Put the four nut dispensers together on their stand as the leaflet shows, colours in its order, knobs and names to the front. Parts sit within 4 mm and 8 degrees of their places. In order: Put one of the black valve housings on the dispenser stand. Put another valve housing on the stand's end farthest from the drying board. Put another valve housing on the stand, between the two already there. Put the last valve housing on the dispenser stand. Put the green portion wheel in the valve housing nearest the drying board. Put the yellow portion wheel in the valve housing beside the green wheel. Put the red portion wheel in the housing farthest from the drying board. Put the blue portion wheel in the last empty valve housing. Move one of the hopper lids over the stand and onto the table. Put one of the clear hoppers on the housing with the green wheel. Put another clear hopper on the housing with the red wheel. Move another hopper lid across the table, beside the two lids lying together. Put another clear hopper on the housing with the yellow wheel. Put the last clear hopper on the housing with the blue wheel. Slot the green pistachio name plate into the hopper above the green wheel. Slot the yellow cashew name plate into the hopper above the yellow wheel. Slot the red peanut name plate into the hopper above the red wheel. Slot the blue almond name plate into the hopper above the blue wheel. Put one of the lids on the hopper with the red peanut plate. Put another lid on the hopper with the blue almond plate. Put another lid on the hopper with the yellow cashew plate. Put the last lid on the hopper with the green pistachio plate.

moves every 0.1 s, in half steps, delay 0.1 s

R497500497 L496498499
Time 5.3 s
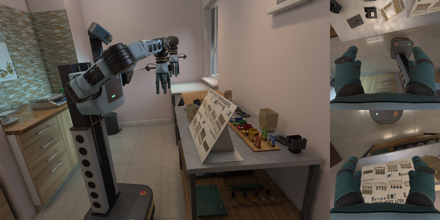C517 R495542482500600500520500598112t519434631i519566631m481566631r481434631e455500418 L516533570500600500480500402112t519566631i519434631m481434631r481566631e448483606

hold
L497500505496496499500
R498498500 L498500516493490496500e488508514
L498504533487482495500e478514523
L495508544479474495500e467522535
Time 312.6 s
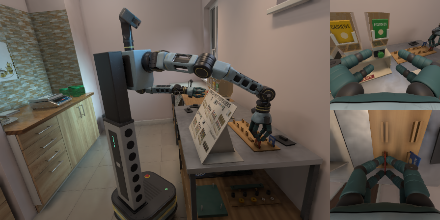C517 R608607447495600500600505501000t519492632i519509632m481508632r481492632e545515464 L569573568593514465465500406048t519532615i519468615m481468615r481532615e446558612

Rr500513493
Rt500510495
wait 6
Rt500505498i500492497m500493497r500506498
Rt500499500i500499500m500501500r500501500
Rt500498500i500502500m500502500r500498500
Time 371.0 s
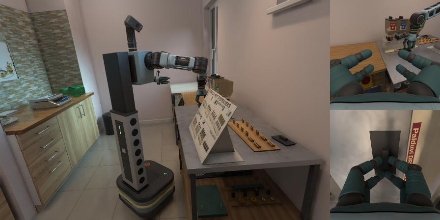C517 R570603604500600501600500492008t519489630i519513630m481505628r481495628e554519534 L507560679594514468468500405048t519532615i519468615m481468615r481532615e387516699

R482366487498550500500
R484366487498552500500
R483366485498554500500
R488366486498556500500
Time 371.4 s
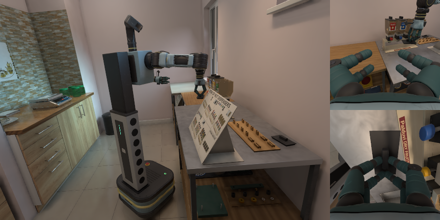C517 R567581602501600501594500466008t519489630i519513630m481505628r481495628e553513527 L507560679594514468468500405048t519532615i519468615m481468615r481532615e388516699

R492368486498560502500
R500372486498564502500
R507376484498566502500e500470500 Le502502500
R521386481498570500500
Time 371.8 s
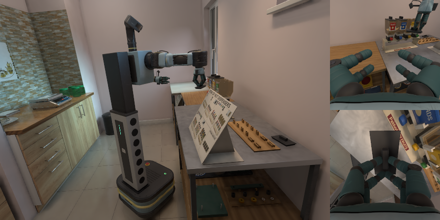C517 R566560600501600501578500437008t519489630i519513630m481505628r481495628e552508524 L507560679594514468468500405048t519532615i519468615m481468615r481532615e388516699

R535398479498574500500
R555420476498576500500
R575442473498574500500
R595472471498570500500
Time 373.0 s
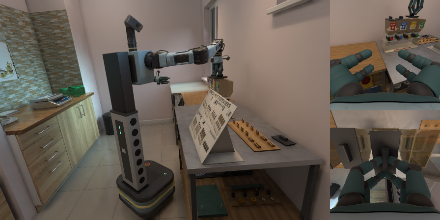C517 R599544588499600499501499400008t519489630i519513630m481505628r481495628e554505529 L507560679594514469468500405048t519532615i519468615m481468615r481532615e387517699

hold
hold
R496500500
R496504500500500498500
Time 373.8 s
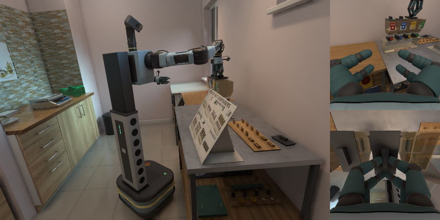C517 R600545588502600498500498400008t519489630i519513630m481505628r481495628e554505529 L507560679594514468468500405048t519532615i519468615m481468615r481532615e387517699

R496514500
R498512500
R498508498
R498504498
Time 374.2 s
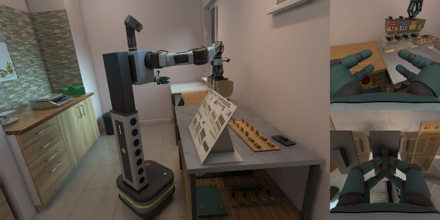C517 R600548589502600498500498400008t519489630i519513630m481505628r481495628e554506529 L507560679594514468468500405048t519532615i519468615m481468615r481532615e387517699

hold
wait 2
Rt500507497i500487494m500492496r500508496
R496496500t500499500i500499500m500501500r500501500
Rt500498500i500502500m500502500r500498500
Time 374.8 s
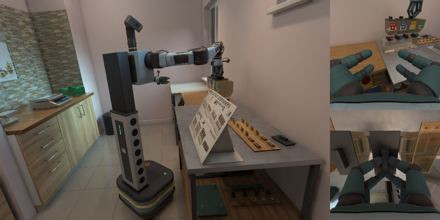C517 R600548588502600498500498400009t519488630i519513630m481506628r481494628e553506528 L507560679594514468468500405048t519532615i519468615m481468615r481532615e387517699

Rt500496500i500504500m500504500r500496500
R498496500t500494500i500506500m500508501r500492501
Rt500494500i500506500m500509502r500490502
Ri500503500m500509502r500491502
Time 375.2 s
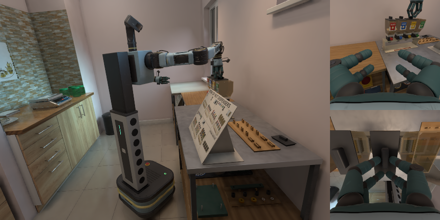C517 R600548588502600498500498400019t519483630i519518631m481511629r481489629e553506528 L507560679594514468468500405048t519532615i519468615m481468615r481532615e387517699

Rt500498501m500506502r500493502
R498494498m500504501
R496484498m500503501
R490470496
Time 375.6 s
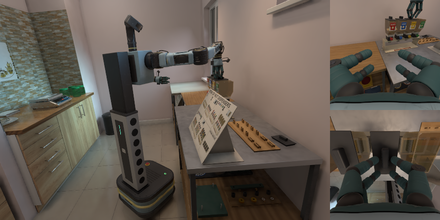C517 R600548588502600498500498400024t519480631i519520631m481518631r481481631e554506529 L507560679594514468468500405048t519532615i519468615m481468615r481532615e387517699

R476456493
R459452485r500499500
R441454480
R439466478
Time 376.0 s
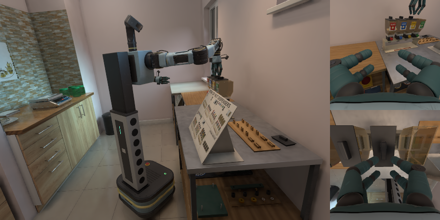C517 R596541587502600498500498400024t519480631i519520631m481520631r481480631e553505527 L507560679594514468468500405048t519532615i519468615m481468615r481532615e387517699

R447480484
R464492489
hold
hold
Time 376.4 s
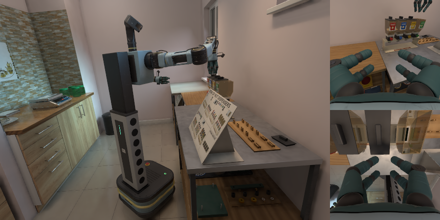C517 R588538585503600498500498400024t519480631i519520631m481520631r481480631e551504522 L507560679594514468468500405048t519532615i519468615m481468615r481532615e387517699

hold
hold
hold
B496497503
R498498498 B489492507
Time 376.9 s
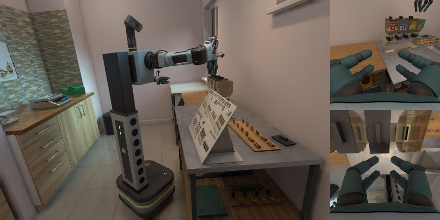C517 R588538585502600498500498400024t519480631i519520631m481520631r481480631e550504521 L507560679594514469468500405048t519532615i519468615m481468615r481532615e387517699

L498498496 B481486512
B473481516
B466476521
B460471526
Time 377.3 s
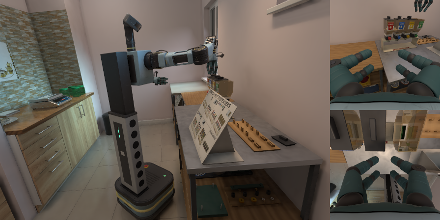C517 R586538580502600498504498400024t519480631i519520631m481520631r481480631e551504516 L502561671595514472472500404048t519532615i519468615m481468615r481532615e382517689

B454467529
B450463532
B447460534
B444459536
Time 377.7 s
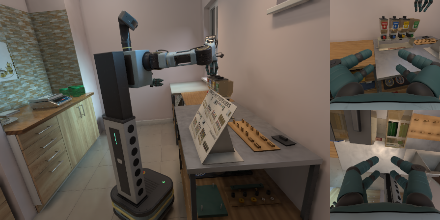C517 R582538569502600498513498401024t519480631i519520631m481520631r481480631e553504503 L490561652597514481480500402048t519532615i519468615m481468615r481532615e371517661

B443458536
B443458536
B444458536
B446460535
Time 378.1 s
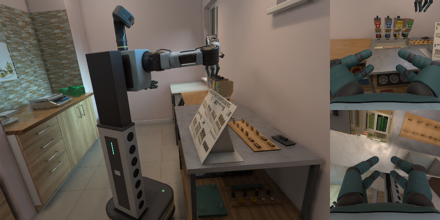C517 R580538555502600499523498403024t519480631i519520631m481520631r481480631e558504487 L479560628599514491491500400048t519532615i519468615m481468615r481532615e360517625

B449462533
B454466529
B459470526
B465475522
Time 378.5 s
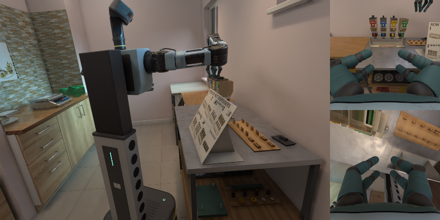C517 R579538542502600499532498405024t519480631i519520631m481520631r481480631e563504473 L472560606599514500500500400048t519532615i519468615m481468615r481532615e353517591

B472480518
B479485513
B487491508
hold
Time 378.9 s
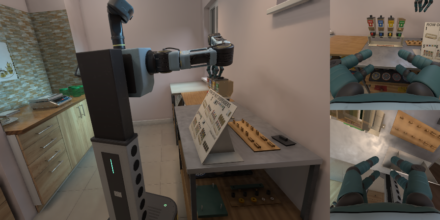C517 R579538536503600499537498407024t519480631i519520631m481520631r481480631e567504465 L469560594599514505505500400048t519532615i519468615m481468615r481532615e351517571

hold
hold
hold
hold
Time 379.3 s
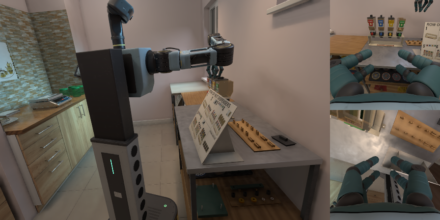C517 R579538537503600499537498407024t519480631i519520631m481520631r481480631e567504464 L469561595599514505505500400048t519532615i519468615m481468615r481532615e351517569

hold
hold
hold
R498500499t500499500i500501500m500502500r500499500
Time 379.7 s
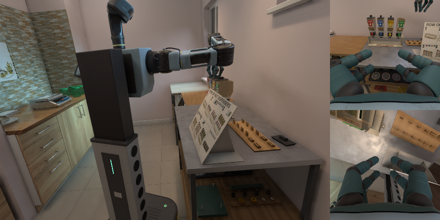C517 R579538536503600499537498407024t519480631i519520631m481520631r481480631e567504464 L469560594599514505505500400048t519532615i519468615m481468615r481532615e350517569

R506500489t500487500i500513500m500514500r500487500
R516502474501502498500t500483500i500517500m500517500r500483500
R535514451501504496500
R550530431503504492500i500509500
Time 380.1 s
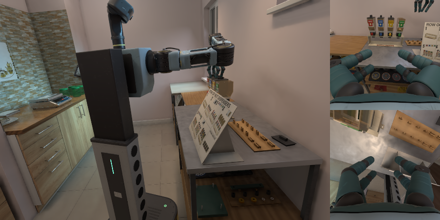C517 R580538534503600499536498407048t519467631i519531631m481532631r481469631e567505463 L469561594599514505505500400048t519532615i519468615m481468615r481532615e350517569

R563550414505506491500
R568564405503506491500
R571574402504508489500
R571578402504508489500
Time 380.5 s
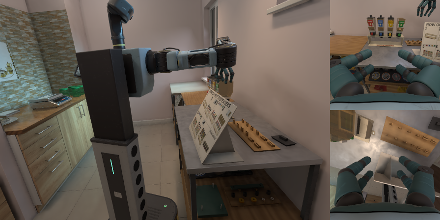C517 R591547521507600501533499406058t519463631i519537631m481536631r481463631e565506450 L469560594599514505505500400048t519532615i519468615m481468615r481532615e350517569

R570580404505508487500
R571580402505508487500
R571580402505508485500e470498442
R571580402505510485500e473500452
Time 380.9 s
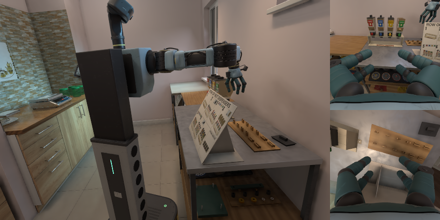C517 R603560505514599503529499404058t519463631i519537631m481537631r481463631e560505437 L469560594599514505505500400048t519532615i519468615m481468615r481532615e350517569

R568580403505510485500e474502459
R568582405503510486500
R568582405503508486500
R570584406503508486500
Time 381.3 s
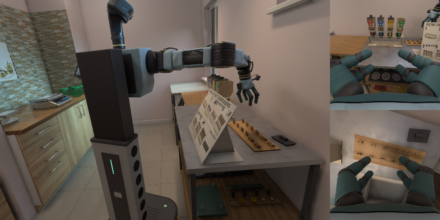C517 R615574490521598505524499403058t519463631i519537631m481537631r481463631e555505430 L469560594599514505505500400048t519532615i519468615m481468615r481532615e350517569

R570584406503508486500
R570584406503508486500
R570584406503508486500
R569584408504506489500
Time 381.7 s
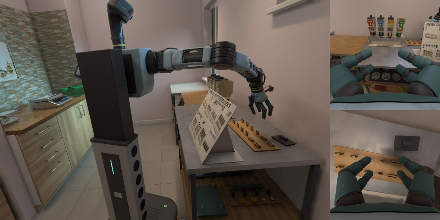C517 R627588475528596505519500402058t519463631i519537631m481537631r481463631e555505429 L469560594599514505505500400048t519532615i519468615m481468615r481532615e350517569

R566578411503506491500
R561570420501504492500
R548552436
R535534455500502494500
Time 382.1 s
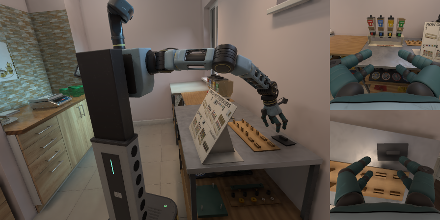C517 R638602460532595506516500401058t519463631i519537631m481537631r481463631e558508435 L469560594599514505505500400048t519532615i519468615m481468615r481532615e350517569

R519516475
hold
hold
hold
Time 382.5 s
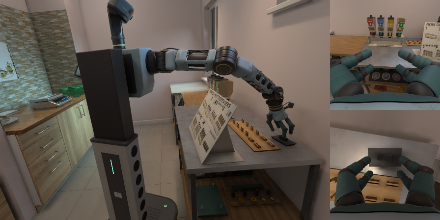C517 R642605456534594506516500401058t519463631i519537631m481537631r481463631e561510439 L469560594599514505505500400048t519532615i519468615m481468615r481532615e350517569

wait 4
R497498501
hold
hold
hold
R498510499
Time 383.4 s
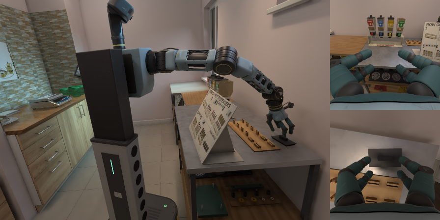C517 R642605456534594506516500401058t519463631i519537631m481537631r481463631e561511440 L469560594599514505505500400048t519532615i519468615m481468615r481532615e350517569

R496524499
R496542499
R496552499498500499500t500506500i500494500m500494500r500506500
R498550499t500512500i500488500m500488500r500512500
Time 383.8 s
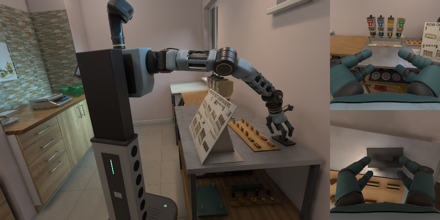C517 R641610456534594506516500401058t519463631i519537631m481537631r481463631e562512442 L469560594599514505505500400048t519532615i519468615m481468615r481532615e350517569

R498540499t500512500i500488500m500488500r500512500
R499524497t500505500i500495500m500496500r500505500
Rt500505498i500491498m500492498r500508498
Rt500513496i500481495m500482495r500517495
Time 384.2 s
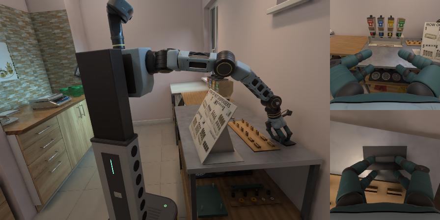C517 R641616456534594505516499401041t519472632i519529631m481527631r481473631e564514450 L469561594599514505505500400048t519532615i519468615m481468615r481532615e350517569

Rt500519493i500472489m500473490r500526490
Rt500518494i500473490m500479492r500521492
Rt500520494i500470489m500486494r500514494
Rm500494498r500506498
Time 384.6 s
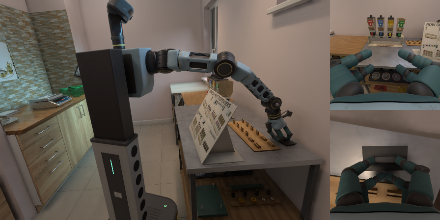C517 R642616456534594505516499401038t519473630i519527630m481506624r481494624e564515450 L469561594599514505505500400048t519532615i519468615m481468615r481532615e350517569

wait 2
R496488499
R495474502
R486452522501492503500
R478432545502484501500e479466433
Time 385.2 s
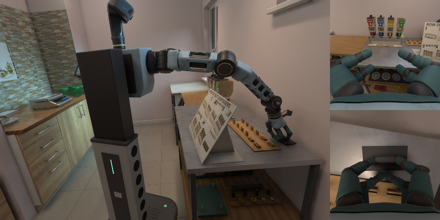C517 R641615456534594505516499401038t519474630i519527631m481506625r481494625e564514449 L469561594599514505505500400048t519532615i519468615m481468615r481532615e351517569

R469416568500474500500t500519495i500471490m500495498r500505498
R467404582501468498500
R464400589501462498500
R463400593501458498500
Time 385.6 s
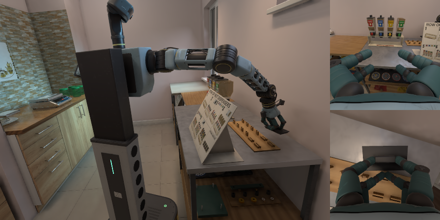C517 R637602467532594509529500404038t519474630i519528631m481506625r481494625e560509438 L469560594599514505505500400048t519532615i519468615m481468615r481532615e351516569

R462402595500456500500t500517495i500472490m500496498r500504498
R462406595502454501500i500473491m500497499r500503499
R461408597502452501500t500516496
R459408596502450501500m500498499r500502499
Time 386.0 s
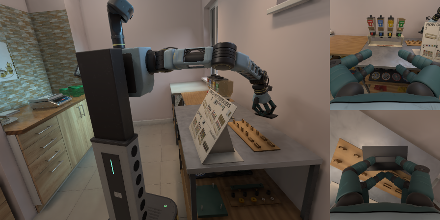C517 R631586483530594517552499414038t519474630i519528631m481506625r481493625e557506432 L469560594599514505505500400048t519532615i519468615m481468615r481532615e351516569

R459408596500450500500i500474492
R462408595499448502500
R462408595501448503500t500516496i500475492m500498499r500502499
R461408597501448503500t500515496m500499499r500501499
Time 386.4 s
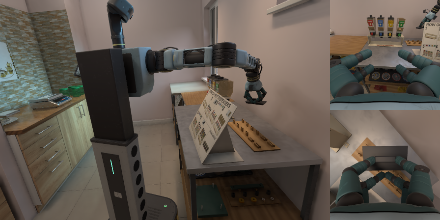C517 R625572499524594524574499432038t519474631i519528631m481507625r481493625e557505433 L469560594599514505505500400048t519532615i519468615m481468615r481532615e351516569

R461410597502450501500i500475492
R461412598500450500500m500499500r500501500
R462416601500450500500
R460420605502452501500
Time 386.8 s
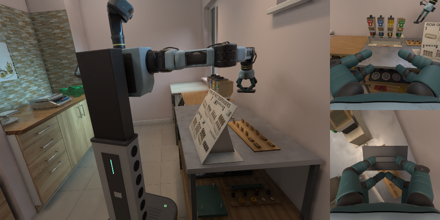C517 R619557515515594530590499456038t519474631i519528631m481507626r481493626e560505438 L469560594599514505505500400048t519532615i519468615m481468615r481532615e351516569

R460430611502452501500
R459440615502454501500
R459456621500456500500
R458472625500460500500t500514497i500476493m500499500
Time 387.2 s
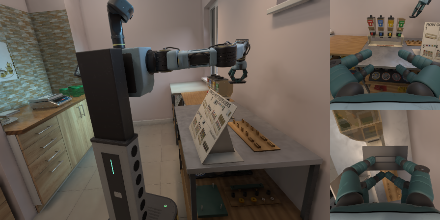C517 R613546533506594533598500482038t519474631i519528631m481507626r481493626e565505451 L469560594599514505505500400048t519532615i519468615m481468615r481532615e351516569

R459488621500468500500i500477493r500500499
R462500612501478498500m500500499
R472506585501488498500
R479508558t500513497i500478494m500501500r500499501
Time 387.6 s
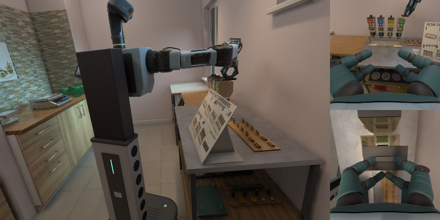C517 R606545553500594533600500500038t519474631i519528631m481507626r481492626e568506468 L469561594599514505505500400048t519532615i519468615m481468615r481532615e351516569

R489506530
R493502513
Ri500478493r500501499
hold
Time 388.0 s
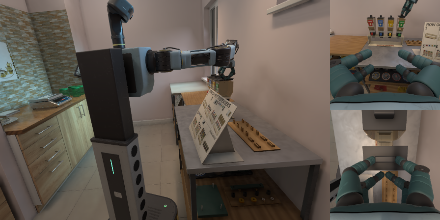C517 R605546559500594533600500501038t519474631i519528631m481508626r481491627e567506474 L469560594599514505505500400048t519532615i519468615m481468615r481532615e350516569

hold
R497500497502500501500
R495504496504498501500
R495508496
R495510496
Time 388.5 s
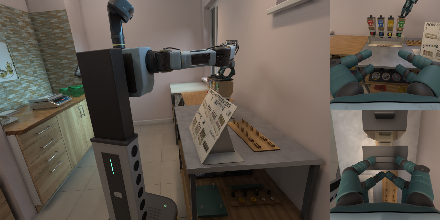C517 R605546559499594534600500501038t519474631i519528631m481508626r481492625e567506474 L469561594599514505505500400048t519532615i519468615m481468615r481532615e350516569

R497512497
R496512499
R496512499
R496512499500504500500
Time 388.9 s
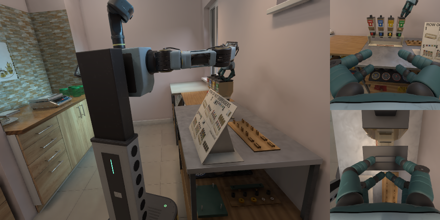C517 R604548559499594535600501502038t519474631i519528631m481508626r481492625e567507473 L469560594599514505505500400048t519532615i519468615m481468615r481532615e350516569

hold
hold
hold
hold
hold
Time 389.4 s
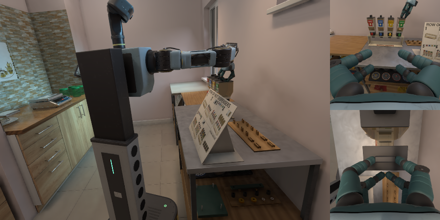C517 R604550559499594535600501500038t519473631i519528631m481508626r481492625e567507473 L469560594599514505505500400048t519532615i519468615m481468615r481532615e351516569

R497500497
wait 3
R499498497t500511498i500483496m500499500
Rt500504499i500494499m500499500
R498496499t500499500i500501500m500501500r500499500
Rt500497500i500503500m500504500r500497500
Rt500495500i500505500m500506501r500495501
